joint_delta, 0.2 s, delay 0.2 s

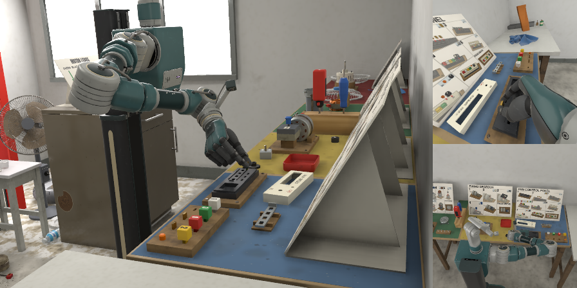R joints 62 72 -91 134 13 -99 172, 465 -311 60, 70 2 -71, 2 -100 -1, 1, tips 15 34 125, 16 57 126, 6 45 65, -10 41 58, -21 41 53. Torso joints 630. Camera 823 -1332 383, -38 89 -24, 92 38 -6

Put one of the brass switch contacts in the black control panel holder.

R493493499493495497511499t501508498i501493498m500500500r500500500l500499501
